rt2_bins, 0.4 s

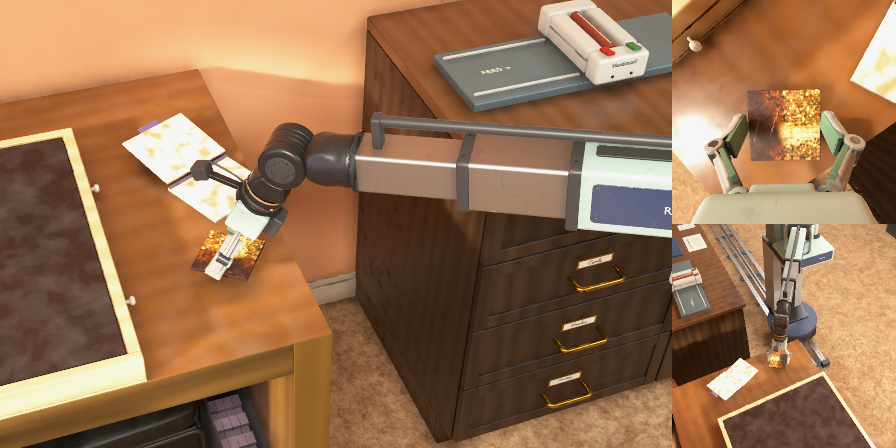R 701 -456 38, 37 -25 -89, -57 -82 0, 89. Base. Camera 958 669 1087, -27 -71 -65, -94 34 2

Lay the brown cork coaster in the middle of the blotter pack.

0 112 61 143 129 128 80 44 128 128 128
